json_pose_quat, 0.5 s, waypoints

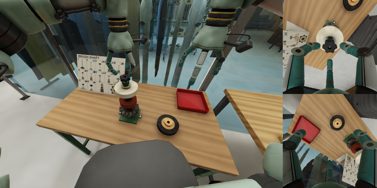R 409 -262 365, 0 0 -100, 14 99 0, 135, tips 0 -76 147, 65 38 147, -65 38 147. L 490 19 344, 0 0 -100, -76 -65 0, 60, tips 0 38 146, 33 -19 147, -33 -19 147. Base. Head -7 43. Camera 108 -11 555, 72 -9 -69, -12 -99 0
{"right": {"position": [0.409, -0.262, 0.365], "rotation": [0.000, 0.072, 0.997, 0.000], "gripper": 0.135, "thumb": [0.000, -0.076, 0.147], "index": [0.065, 0.038, 0.147], "middle": [-0.065, 0.038, 0.147]}, "left": {"position": [0.490, 0.019, 0.344], "rotation": [0.002, -0.908, 0.419, -0.001], "gripper": 0.060, "thumb": [0.000, 0.038, 0.146], "index": [0.033, -0.019, 0.147], "middle": [-0.033, -0.019, 0.147]}, "base": [0.000, 0.000, 0.000], "head": [-0.120, 0.751]}

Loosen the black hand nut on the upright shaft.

{"right": {"position": [0.410, -0.262, 0.365], "gripper": 0.136, "thumb": [0.000, -0.076, 0.148], "index": [0.066, 0.038, 0.147], "middle": [-0.066, 0.038, 0.147]}, "left": {"position": [0.490, 0.018, 0.310], "rotation": [-0.002, -0.909, 0.416, -0.001]}}
